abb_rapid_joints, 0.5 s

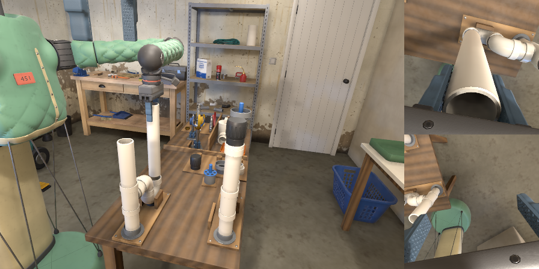R joints 135 58 -117 92 -67 100 -149, 758 -463 659, 0 0 -100, 0 -100 0, 110. L joints 97 33 -93 119 95 -88 84, 628 4 381, 0 0 -100, -4 -100 0, 48. Torso joints 765. Base. Camera 946 -785 655, -15 91 -38, 98 18 5
T_ROB_R: MoveAbsJ [134.9,57.6,-117.4,92.0,-67.2,100.5,-149.1], vmax, fine, tool0;
T_ROB_R: g_MoveTo 110.0;
T_ROB_L: MoveAbsJ [96.6,32.5,-92.6,118.6,94.9,-88.1,83.6], vmax, fine, tool0;
T_ROB_L: g_MoveTo 47.9;
Set_torso [765.3];
Set_base [0.0,0.0,0.0];

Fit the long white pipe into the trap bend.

T_ROB_R: MoveAbsJ [134.8,57.5,-117.4,92.0,-67.2,100.5,-149.1], vmax, fine, tool0;
T_ROB_L: MoveAbsJ [94.6,32.6,-93.8,118.7,92.3,-86.9,83.6], vmax, fine, tool0;
T_ROB_L: g_MoveTo 37.8;
